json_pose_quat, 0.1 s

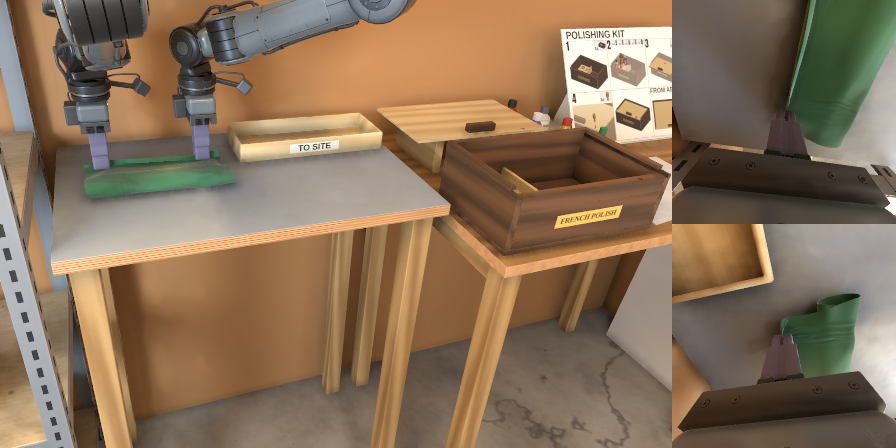R 361 -33 892, 0 0 -100, -97 26 0, 2. L 409 145 891, 0 0 -100, -96 26 0, 2. Base. Camera -614 392 1354, 67 -54 -51, -59 -80 6
{"right": {"position": [0.361, -0.033, 0.892], "rotation": [0.001, 0.607, -0.794, 0.001], "gripper": 0.002}, "left": {"position": [0.409, 0.145, 0.891], "rotation": [0.000, -0.607, 0.794, 0.000], "gripper": 0.002}, "base": [0.000, 0.000, 0.000]}

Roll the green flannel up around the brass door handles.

{"right": {"position": [0.362, -0.034, 0.878], "gripper": 0.018}, "left": {"position": [0.411, 0.145, 0.877], "rotation": [0.001, -0.608, 0.794, 0.000], "gripper": 0.018}}
